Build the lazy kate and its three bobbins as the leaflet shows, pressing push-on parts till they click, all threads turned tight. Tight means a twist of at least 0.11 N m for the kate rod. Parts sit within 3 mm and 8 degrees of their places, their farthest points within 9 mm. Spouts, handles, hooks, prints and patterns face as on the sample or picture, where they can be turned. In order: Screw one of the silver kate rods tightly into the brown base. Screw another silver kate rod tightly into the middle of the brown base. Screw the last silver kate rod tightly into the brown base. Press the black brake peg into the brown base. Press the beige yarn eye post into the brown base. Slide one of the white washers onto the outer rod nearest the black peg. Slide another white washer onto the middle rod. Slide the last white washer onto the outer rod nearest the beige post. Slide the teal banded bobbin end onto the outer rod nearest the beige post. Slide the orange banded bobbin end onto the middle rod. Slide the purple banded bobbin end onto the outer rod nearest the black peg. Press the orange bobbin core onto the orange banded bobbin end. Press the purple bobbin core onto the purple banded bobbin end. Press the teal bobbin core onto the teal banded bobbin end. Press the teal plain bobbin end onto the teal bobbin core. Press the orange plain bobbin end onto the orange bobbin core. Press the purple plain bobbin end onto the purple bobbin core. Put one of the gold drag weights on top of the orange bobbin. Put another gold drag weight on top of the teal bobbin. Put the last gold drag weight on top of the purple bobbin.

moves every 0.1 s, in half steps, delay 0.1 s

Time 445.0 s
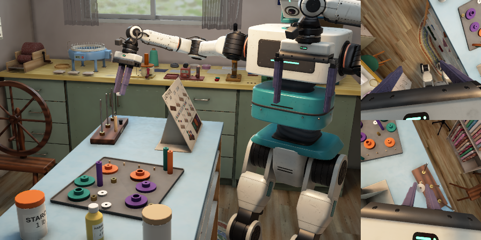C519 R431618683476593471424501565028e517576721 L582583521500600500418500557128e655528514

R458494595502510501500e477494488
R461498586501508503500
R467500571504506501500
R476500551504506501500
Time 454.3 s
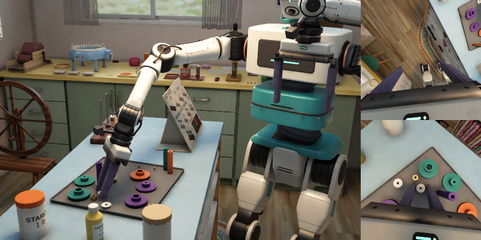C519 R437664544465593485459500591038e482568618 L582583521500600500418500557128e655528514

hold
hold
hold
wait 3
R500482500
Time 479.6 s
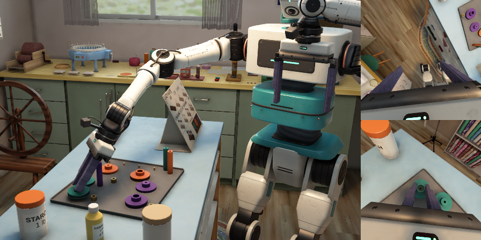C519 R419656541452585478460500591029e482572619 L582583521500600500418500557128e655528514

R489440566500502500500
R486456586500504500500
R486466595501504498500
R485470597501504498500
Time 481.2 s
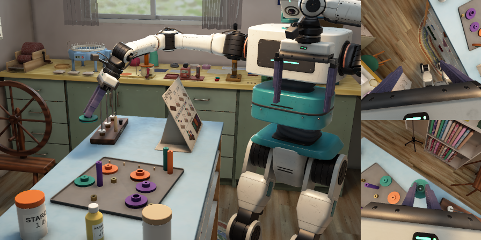C519 R411621621449585483469500595029e486563695 L582582522500600500418500557128e655528514

R501470598501506498500e545530552
R505476599e545534546
R506478598500504500500
R506480598500506500500
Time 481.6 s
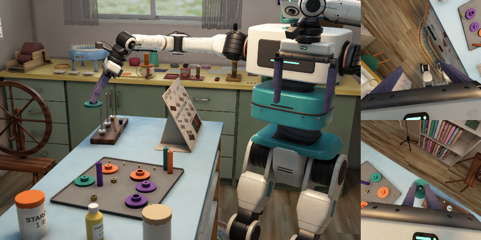C519 R412614643449585485472500596029e496569708 L582582521500600500418500557128e655528514

R506484585
R506488568502502501500
R503496546502502501500
R501504526e511510506
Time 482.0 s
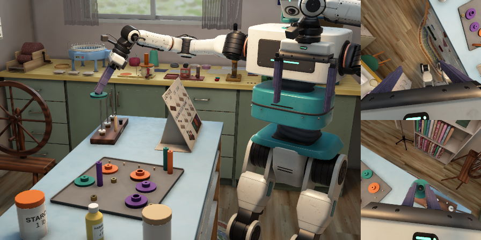C519 R413611662449585486475500597029e506573715 L582583521500600500418500557128e655528514

R500508511e506510502
R499508504
R500506500
hold
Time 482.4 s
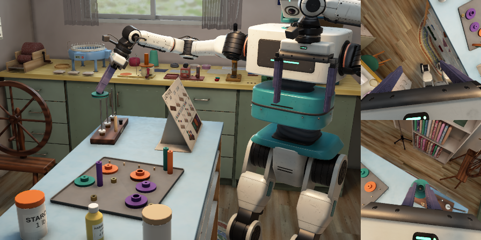C519 R413612665448585487475500597029e507575716 L582582521500600500418500557128e655528514

hold
R500498500
hold
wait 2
R500512500
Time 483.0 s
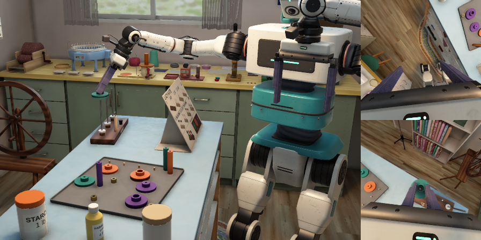C519 R414612665449585487475500597029e508575716 L582583521500600500418500557128e655528514

R500524500
R500528500
R500534500
R502552501
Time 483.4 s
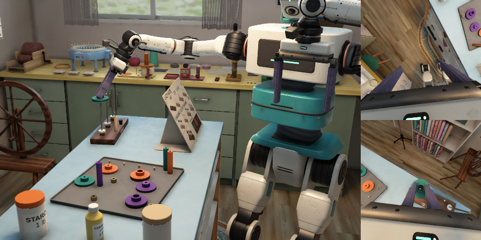C519 R414617665449585487475500597029e508575716 L582583521500600500418500557128e655528514

R501572503e509514503
R499584502
R499588502
R501580504
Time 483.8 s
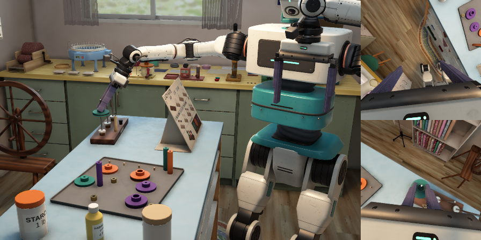C519 R414634665449585487475500597029e510577717 L582583521500600500418500557128e655528514

R501568504e499508497
R501550504
R501532504
R501518504
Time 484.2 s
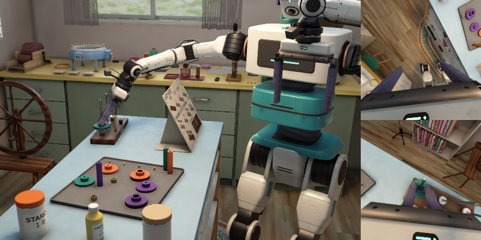C519 R414647665448585486475500597029e510578717 L582583521500600500418500557128e655528514

R501510504500502500514
hold
R501502504503500499500
hold
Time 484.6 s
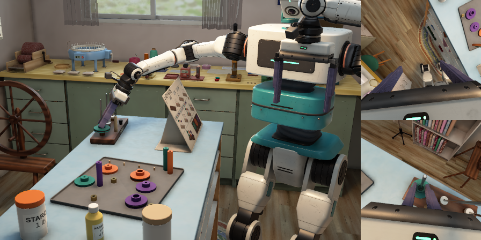C519 R414649665448584486475501597029e509578717 L582583521500600500418500557128e655528514

hold
hold
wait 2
R498498499
R498496499
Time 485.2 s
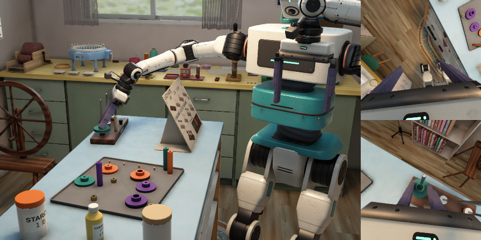C519 R414650666449585487475500597043e509577716 L582583521500600500418500557128e655528514

R500482500
R500462500
R502436501e507500505
R503414499e507500505
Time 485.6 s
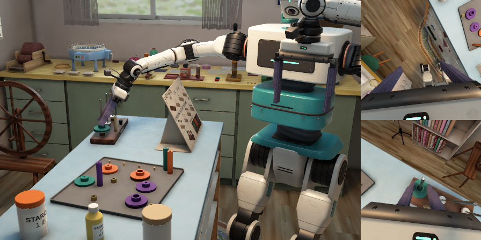C519 R414645666448585487475500597043e510577717 L582583521500600500418500557128e655528514

R503402497e498496499
R505398493e494492498
R517402483501496498500e492490497
R530410468501494498500e487492493
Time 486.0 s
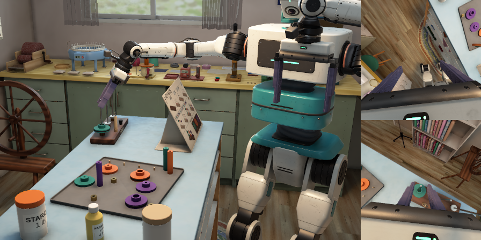C519 R414624665448585487475500597043e510576717 L582582521500600500418500557128e655528514

R543420456501492496500e486492493
R553430445501490496500e482492490
R559442436501488496500e477488486
R562458433501488496500e477488486
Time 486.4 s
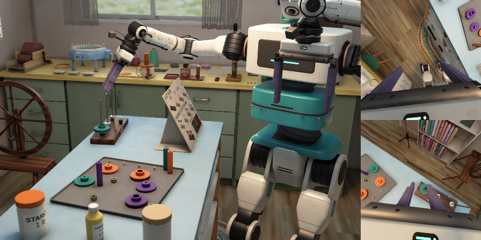C519 R424606656451586484469500595043e507574716 L582582521500600500418500557128e655528514

R561500430502486494500e484490490
R553538428500486494500e488492492
R547566434499488496500e495496496
R543576439501490496500e494496498
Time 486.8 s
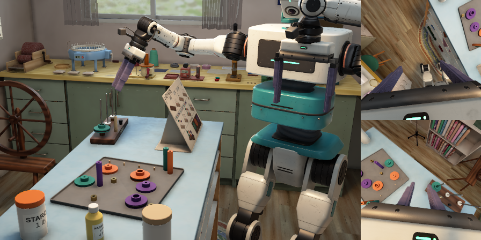C519 R437604640456588481460500592043e503572713 L582582521500600500418500557128e655528514

R541576438501488496500e486490491
R540572434501488496500e475486481
R540566427501488496500
R539556420501486496500
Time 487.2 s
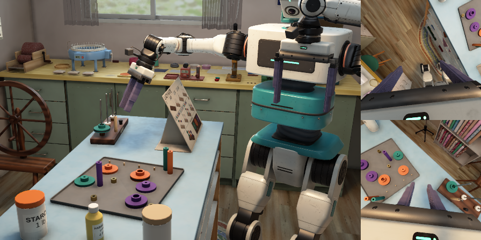C519 R446621626460589479452499588043e500570711 L582582521500600500418500557128e655528514

R539548414502486494500
R538544411502486494500
R534544410501486496500
R529546411501486496500
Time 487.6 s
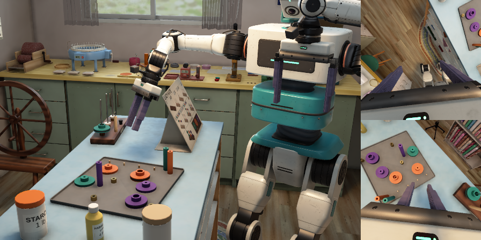C519 R455633607465591477443499582043e487564697 L582583521500600500418500557128e655528514

R526548409501486496500
R522548412501486496500
R518544424501488496500e474488412
R514536437501490498500e482494426
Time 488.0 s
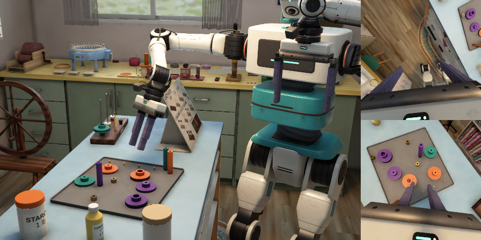C519 R461644587470592475435499576043e477560676 L582583521500600500418500557128e655528514

R509524457
R507516473500496500500
R503508484
R501504490498498499500
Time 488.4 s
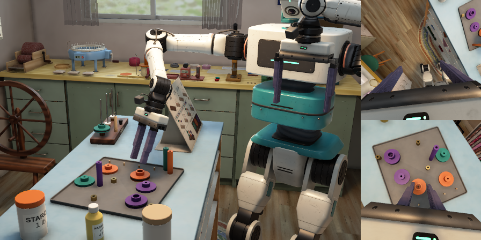C519 R463650577472593475431499573043e474560663 L582582521500600500418500557128e655528514

R499502496
hold
hold
hold
hold
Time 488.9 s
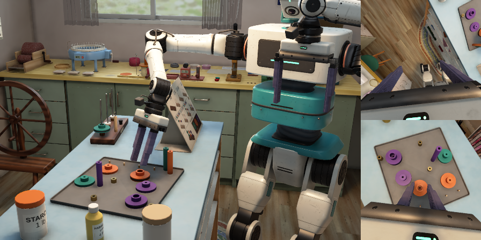C519 R464651576473593474431500572043e474560663 L582582521500600500418500557128e655528514

R500512500
R500526500
R500534500
R502534501
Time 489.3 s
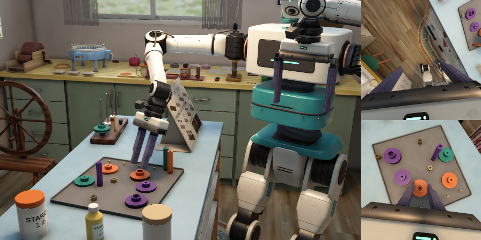C519 R464655576473593474431500572043e474561662 L582583521500600500418500557128e655528514

R500528500
R500518500
R500512500
R500508500
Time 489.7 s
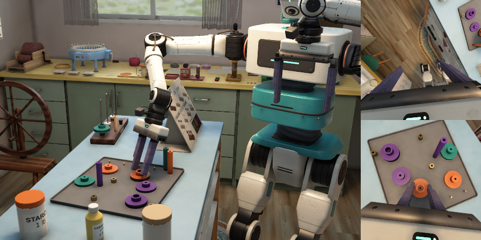C519 R464660576473593474431500572043e474563660 L582583521500600500418500557128e655528514

hold
hold
R500500500501500498460
R500500500501500498460
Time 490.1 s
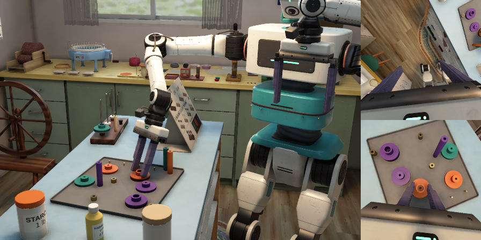C519 R464661576473593474431500572043e474564660 L582582521500600500418500557128e655528514

R501498498500500500460
hold
R500500500
R500500500500500500490
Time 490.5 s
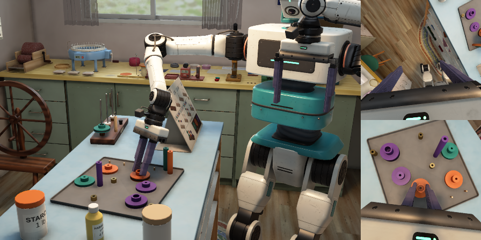C519 R464661575473593474431500572029e474564659 L582583521500600500418500557128e655528514

R500500500500500500490
R500500500500500500490
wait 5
R499482502
R497460508e500482517
R493438525500506500500e506476536
R488428547500512500500
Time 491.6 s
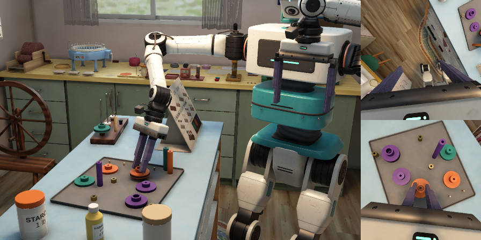C519 R463656576473593474431500572029e474562662 L582582521500600500418500557128e655528514

R481436572500518500500
R474450591502522501500
R472460598502524501500
R471464600501526498500
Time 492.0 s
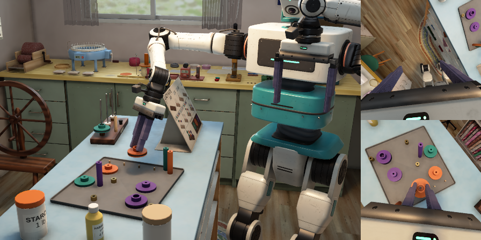C519 R459642591470593477440500580029e478560679 L582583521500600500418500557128e655528514

R469464601500526500500
R467464601502526501500e551526577
R465466600502526501500e551532567
R463468599502526501500
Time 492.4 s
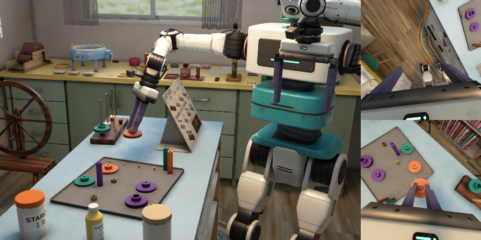C519 R452634614466593483458501591029e488564698 L582583521500600500418500557128e655528514

R461466599502526501500
R461466599501526498500
R457464597500526500500
R455464597502526501500e532518524
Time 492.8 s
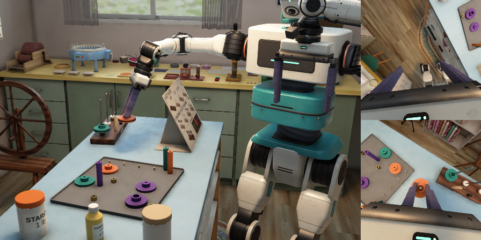C519 R444626636464593491476501597029e499570710 L582582521500600500418500557128e655528514

R454466594502526501500e523518514
R452466593502526501500e519512513
R452468595502526501500e514506509
R450472595502526501500e507502505
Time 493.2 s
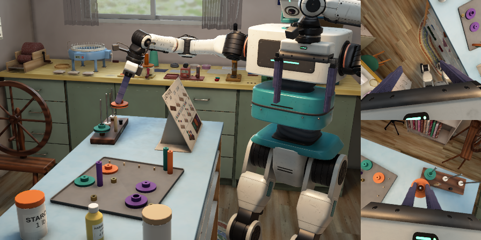C519 R434619657463593498496501600029e506573715 L582583521500600500418500557128e655528514

R445476595501526503500e500498500
R447480591502526501500e496494499
R452482581502524501500e491494495
R459486568501520503500
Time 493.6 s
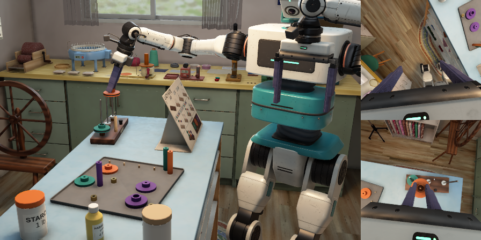C519 R422613678464593505516501599029e506573715 L582583521500600500418500557128e655528514

R470492549501514503500
R481500529502508501500
R492506512
R497508503
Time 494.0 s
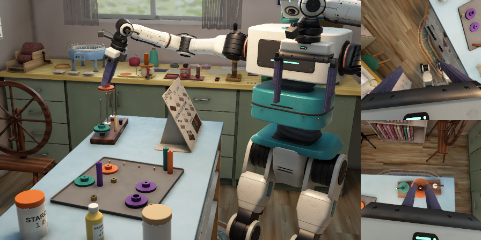C519 R416611690464593510527500596029e504572714 L582582521500600500418500557128e655528514

hold
hold
hold
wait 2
R503512499
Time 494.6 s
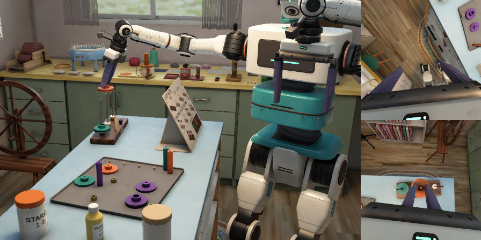C519 R415612690464593510527500596029e504572714 L582582521500600500418500557128e655528514

R503524499
R500530500
R500534500
R500550500e511510506
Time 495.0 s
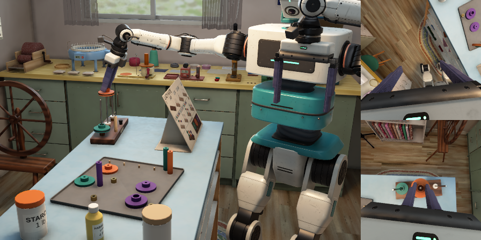C519 R415618690464593510527500596029e505572715 L582582521500600500418500557128e655528514

R499570502e513512507
R499584504e508514503
R501588503
R501582504
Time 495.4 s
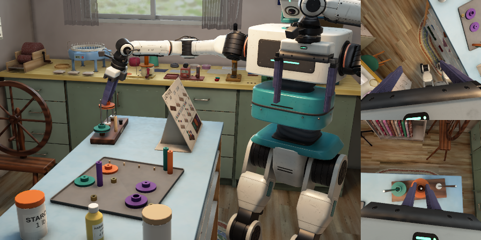C519 R415634690464593510527500596029e507574716 L582582521500600500418500557128e655528514

R501570504
R501550504
R501532504e499508497
R501520504
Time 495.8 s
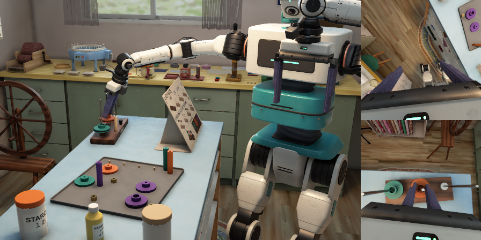C519 R415648690464593510527500596029e507574716 L582583521500600500418500557128e655528514

R501512504500502500514
hold
hold
hold
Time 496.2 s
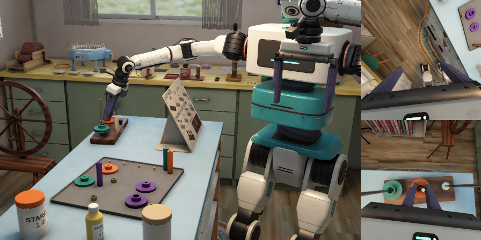C519 R415650690464593509527501596029e507576716 L582583521500600500418500557128e655528514

hold
hold
hold
hold
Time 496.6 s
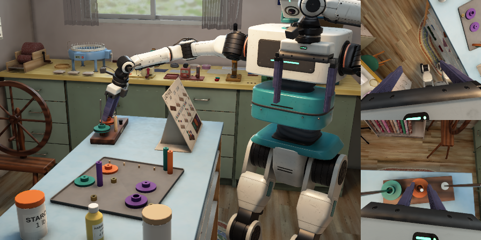C519 R416650691464593510528500596043e507576716 L582583521500600500418500557128e655528514

R500482500
R500460500
R500434500
R500414500e503494503
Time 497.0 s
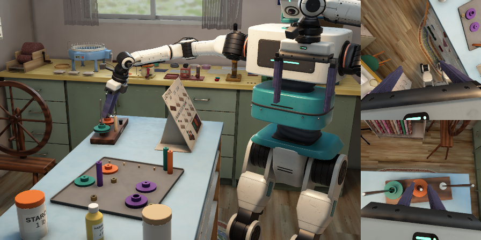C519 R415644691464593510528500596043e508575716 L582583521500600500418500557128e655528514

R501404496e496494499
R503400491e491494495
R511402476502498501500e489490494
R518410460502494501500e484492490
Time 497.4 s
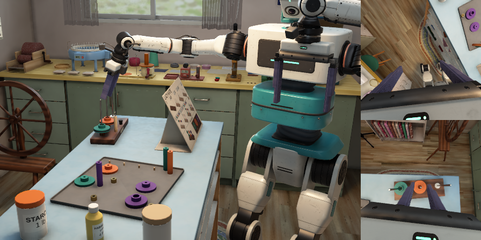C519 R416622690464593510528501596043e507574716 L582582521500600500418500557128e655528514

R529420442501494498500
R535430432501494498500
R537442424500492500500
R539456418500492500500
